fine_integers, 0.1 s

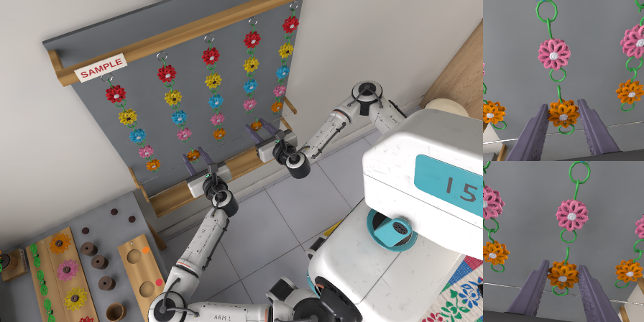R 573 -119 273, 90 -23 -37, -25 -97 0, 45. L 631 115 273, 90 -23 -38, -25 -97 0, 45. Base. Camera 144 354 1190, 34 -33 -88, -69 -73 0
57261,-11889,27265,24771,-3100,16704,4512,63145,11455,27262,24746,-3079,16675,4512,0,0,0

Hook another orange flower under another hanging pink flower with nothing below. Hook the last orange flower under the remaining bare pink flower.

57555,-11936,27262,24765,-3115,16689,4312,63443,11402,27207,24743,-3105,16639,4312,-9,-1,0
